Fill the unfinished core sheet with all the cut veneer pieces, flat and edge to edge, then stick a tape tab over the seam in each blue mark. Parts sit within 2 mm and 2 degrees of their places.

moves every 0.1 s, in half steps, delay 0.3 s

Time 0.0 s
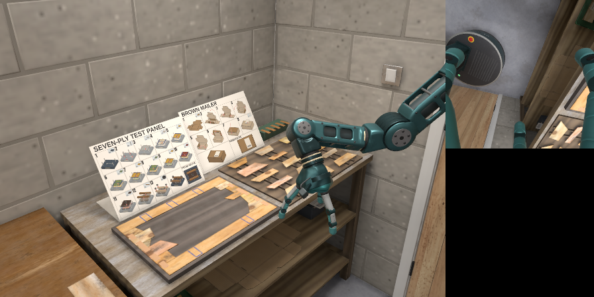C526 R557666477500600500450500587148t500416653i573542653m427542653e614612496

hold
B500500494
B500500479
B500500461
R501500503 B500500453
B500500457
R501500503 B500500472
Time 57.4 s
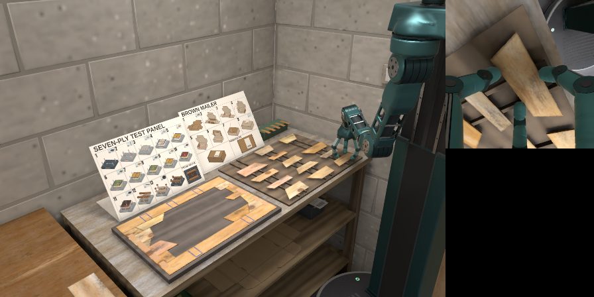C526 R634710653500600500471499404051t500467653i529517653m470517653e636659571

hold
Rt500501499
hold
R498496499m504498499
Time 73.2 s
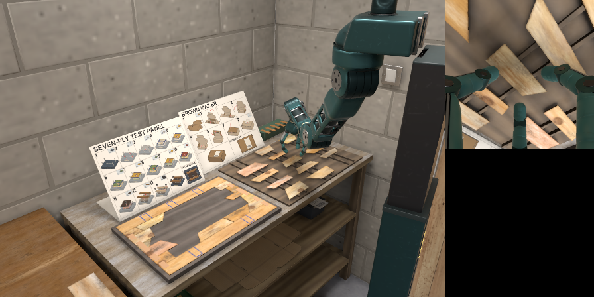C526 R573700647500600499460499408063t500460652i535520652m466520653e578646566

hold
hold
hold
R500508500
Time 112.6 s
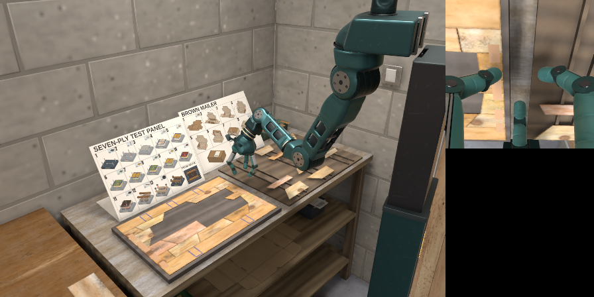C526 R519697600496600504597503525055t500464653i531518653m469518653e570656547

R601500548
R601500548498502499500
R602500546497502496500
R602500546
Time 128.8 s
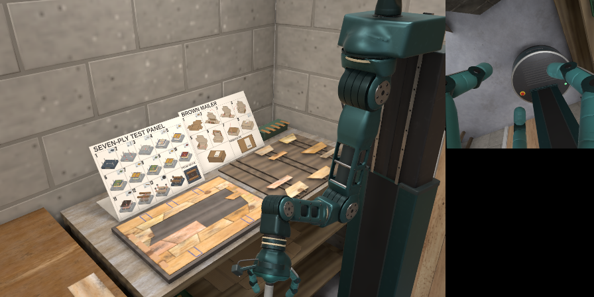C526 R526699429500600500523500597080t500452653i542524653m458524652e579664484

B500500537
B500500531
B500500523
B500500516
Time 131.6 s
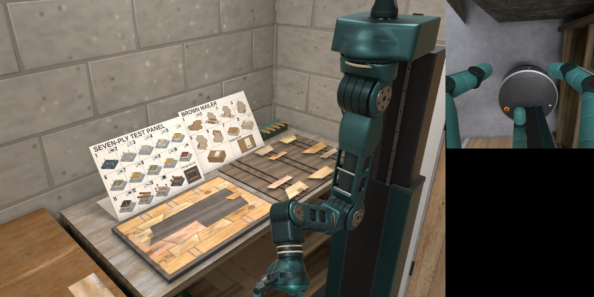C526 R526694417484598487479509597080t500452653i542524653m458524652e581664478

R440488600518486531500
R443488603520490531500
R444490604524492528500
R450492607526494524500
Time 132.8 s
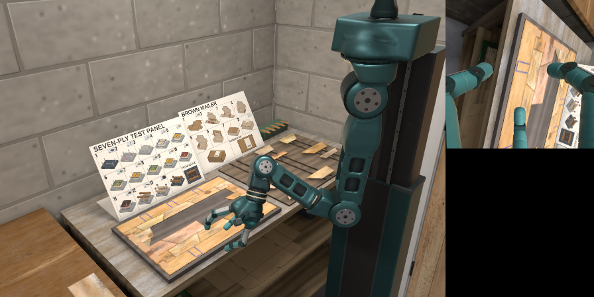C526 R491685484433574510460453578080t500452653i542524653m458524652e580664481

R502498618537502499500
R514498617535500493500
R527500615534500486500
R535500615534500482500
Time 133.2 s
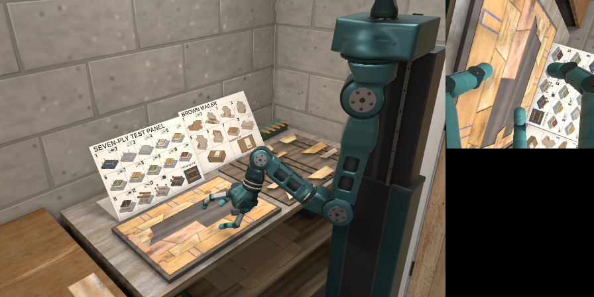C526 R488684513428563529463430561080t500452653i542524653m458524652e576664484

R538500614532500481500
R542500611531498480500
R544500610530498477500
R553502606526496471500
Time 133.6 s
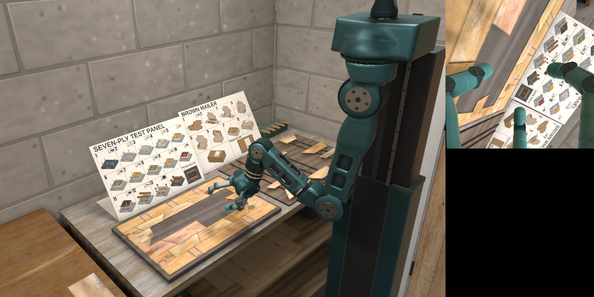C526 R494684538433561542455422542080t500452653i542524653m458524652e573663488

R562502599524496467500
R570504592518494464500
R577506587514490460500
R582506580509488455500
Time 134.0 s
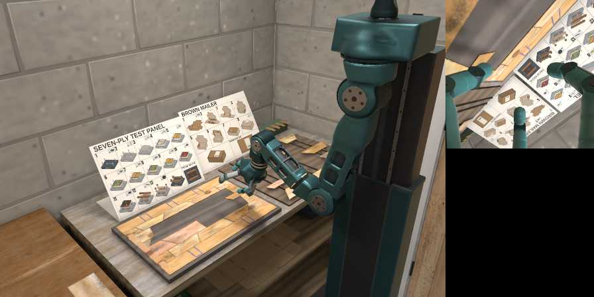C526 R505684562443563552439425525080t500452653i542524653m458524652e570662495

R585508575505486455500
R590510566499482454500
R593514559493478452500
R594516553488476453500
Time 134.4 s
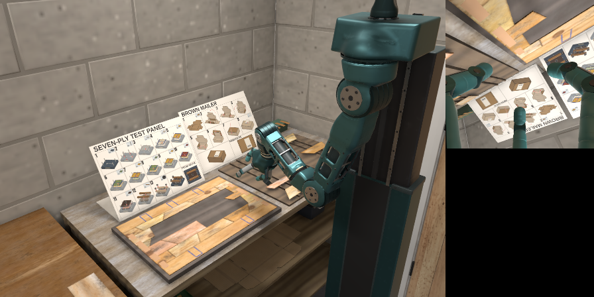C526 R522686580458573553418444512080t500452653i542524653m458524652e568660503

R593516543483472455500
R592520531473468457500
R588524516466468460500
R575530494462472469500
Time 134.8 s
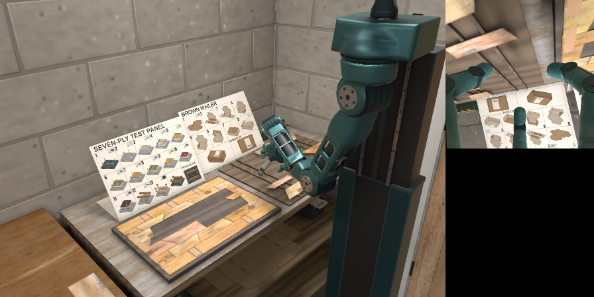C526 R540689590474586544404470501080t500452653i542524653m458524652e568657511

R559534472461478475500
R538526466468488484500
R520514470479496489500
R507504481
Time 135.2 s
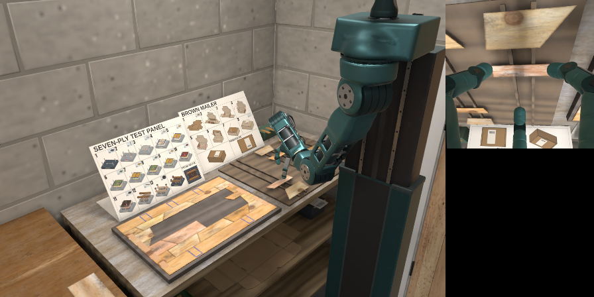C526 R561696592494599513402496480080t500452653i542524653m458524652e569653521

hold
R500500500500500500500
hold
R500502500
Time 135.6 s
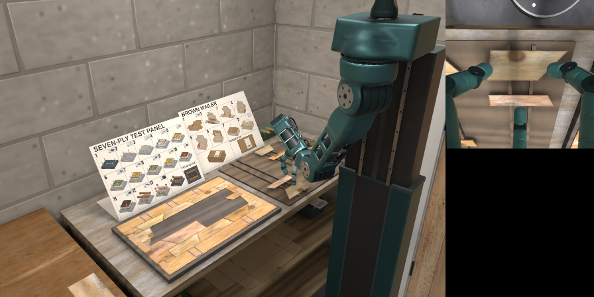C526 R565699586500600500403500476080t500452653i542524653m458524652e570653521

R505508496
R506516492
R510526489
R511534488
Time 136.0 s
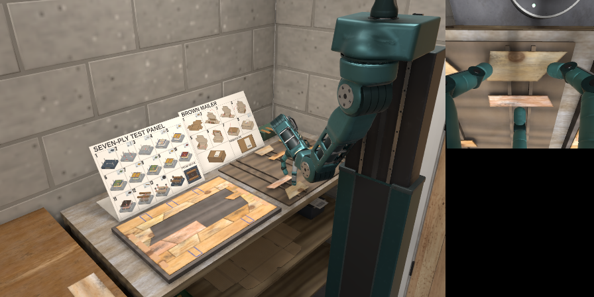C526 R565699586500600500403500476080t500452653i542524653m458524652e570653521

R509536491
R505534496
R502528496
R501518498
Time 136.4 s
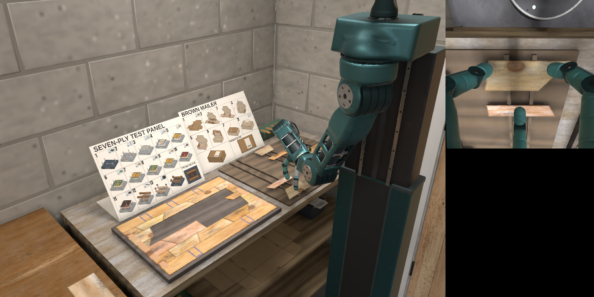C526 R567705584500600499403500476080t500452653i542524653m458524652e571655518

R500508500
hold
hold
Rt500503500i497499500m502499501
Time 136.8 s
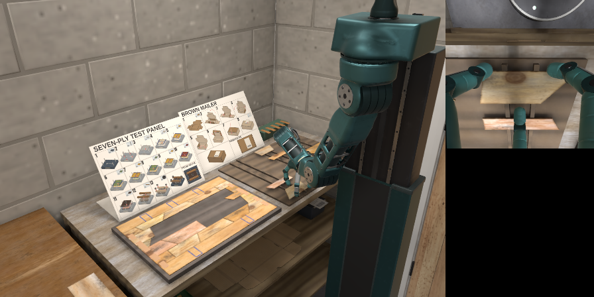C526 R568710583500600499403500476080t500452653i542524653m458524652e572655517

R500500500t500509500i493496500m507496501
Rt500512500i490494500m510494500
Rt500512500i489494500m511494500
Rt500501499i498499499m502499499
Rt500501498i496498498m505497498
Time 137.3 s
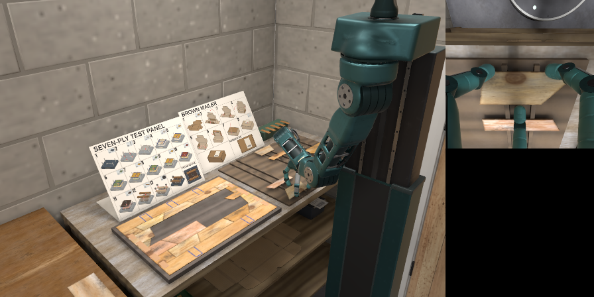C526 R568710584500600500403500476068t500459653i537521653m463521653e572655517

Rt500500499
hold
R500500500
R500494500
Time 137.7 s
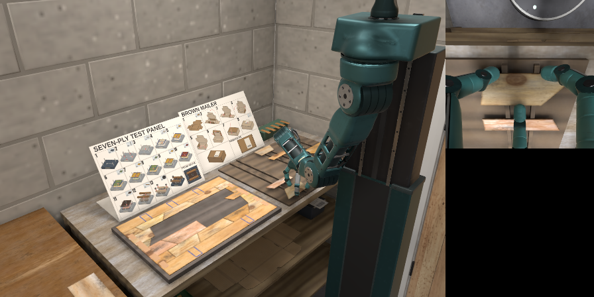C526 R568710584500600500403500476064t500462652i534520652m463521652e572655517

R500488500
R500476500
R500468500
R500462500
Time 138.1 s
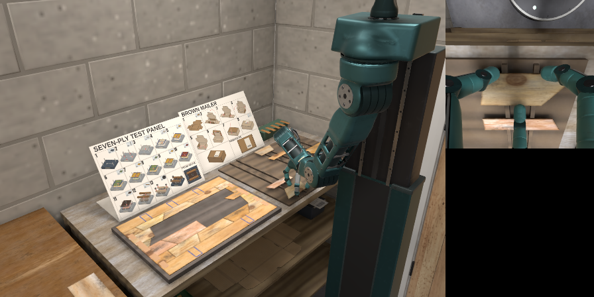C526 R568710583500600500403500476064t500462652i534520652m463521652e572655517

R500464500
R500472500
R500482500
R500490500
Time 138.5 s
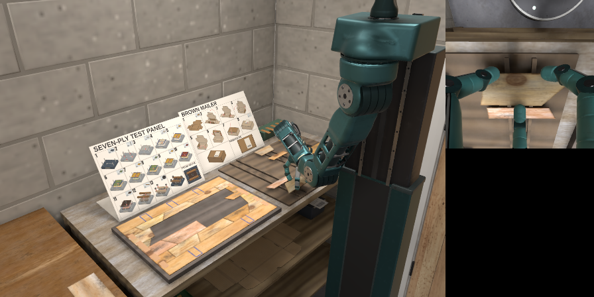C526 R568702584500600500403500476064t500462652i534520652m463521652e571655518

hold
hold
hold
B503500499
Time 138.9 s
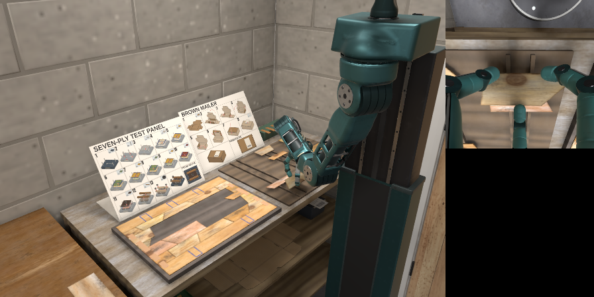C526 R568699584500600500403500476064t500462652i534520652m463521652e571655518

B512500497
B525500493
B538500490
B549499487
B556499485
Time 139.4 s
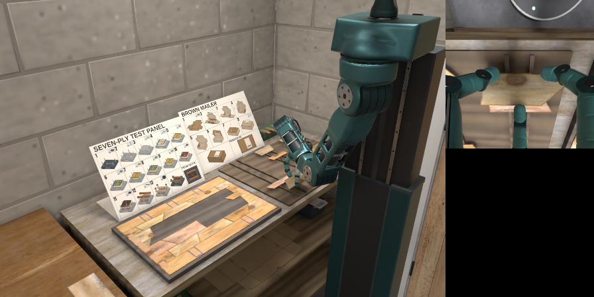C526 R567699582500600499403500477064t500462652i534520652m463521652e568655515

B561499485
B562499485
B561499484
B557499485
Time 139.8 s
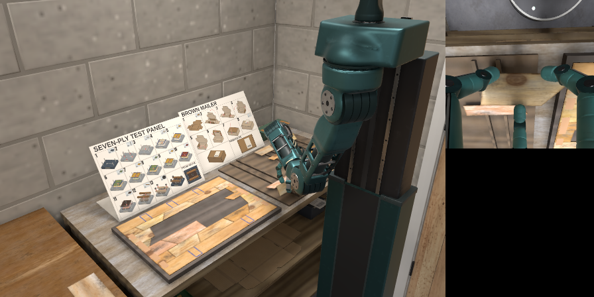C526 R554699567500600500402500481064t500462652i534520652m463521652e552655500

B549499488
B540500490
B527500494
B514500496
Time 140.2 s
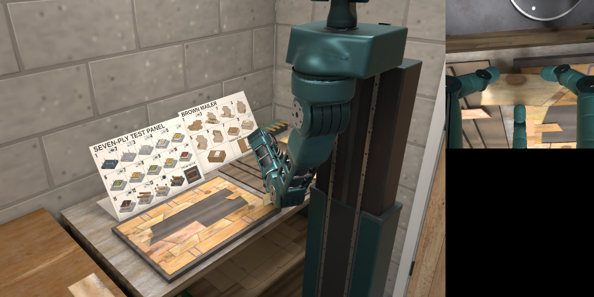C526 R541699553500600500401500485064t500462652i534520652m463521652e539655488

hold
hold
hold
hold
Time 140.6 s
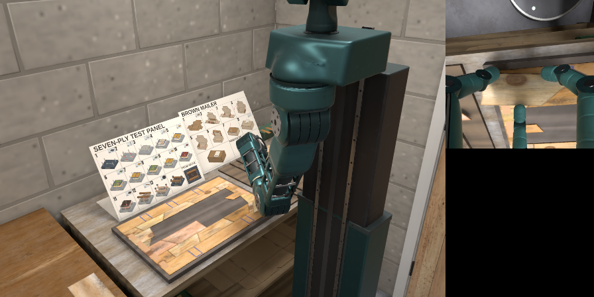C526 R533699545500600500401500487064t500462652i534520652m463521652e529655480

hold
R487494503500498500500
R477490510498494499500
R453488521498492499500
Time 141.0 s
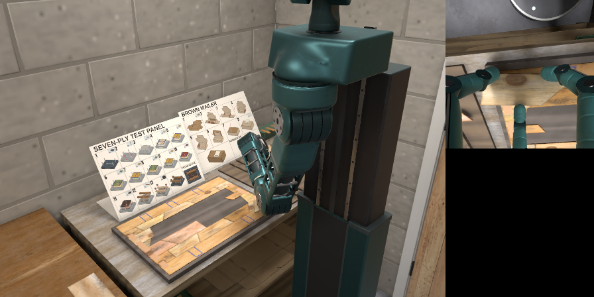C526 R534699545500600500401500487064t500462652i534520652m463521652e530655480

R432490528499490497500
R416496531497490496500
R412504531496490498500
R417516530496492498500
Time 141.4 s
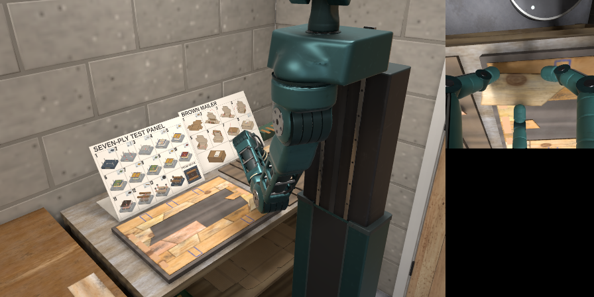C526 R526697548501600499402501483064t500462652i534520652m463521652e525652484

R431526525498494499500
R456530516500496500500
R481528506
R493516501
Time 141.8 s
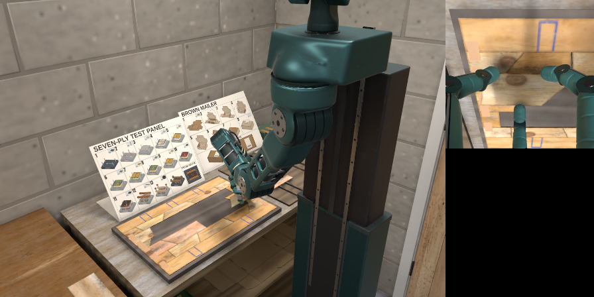C526 R508699555504600496403503476064t500462652i534520652m463521652e514643493

R498504499
hold
hold
hold
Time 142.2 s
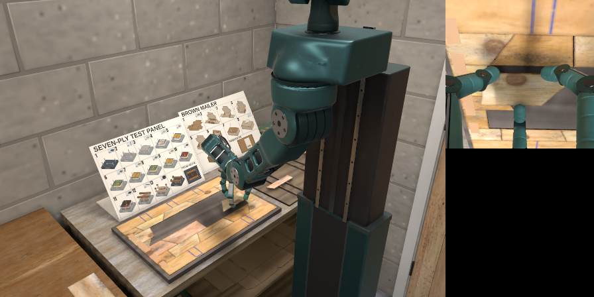C526 R504704556504600496403503475064t500462652i534520652m463521652e513641494

R502506501
R502512501
R502516501
R500516500
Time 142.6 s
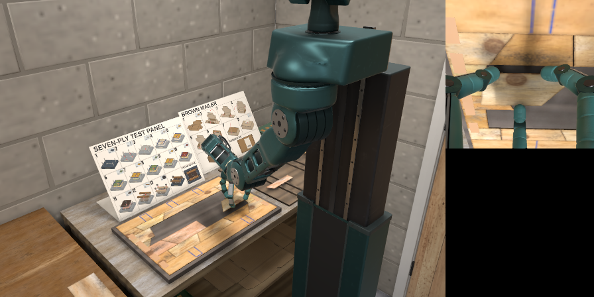C526 R504704556503600496403502475064t500462652i534520652m463521652e513641494

R500514500
R500508500
R500504500
hold
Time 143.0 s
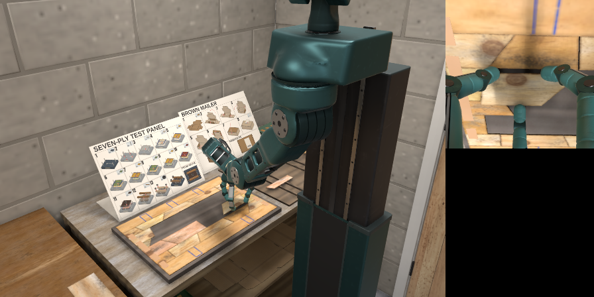C526 R504708556503600496403502475064t500462652i534520652m463521652e513641495

Rt500498500i499500500m503498500
Rt500494500i504502500m499501500
Rt500491500i507504500m496502500
Rm495503500
hold
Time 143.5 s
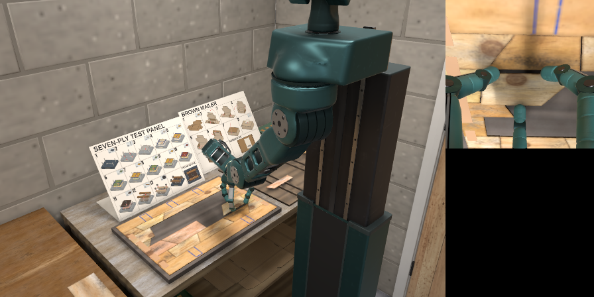C526 R504708556503600496403502475064t500461652i535520652m463521652e513641495

Rm498501500
hold
hold
R501502498
R501506498
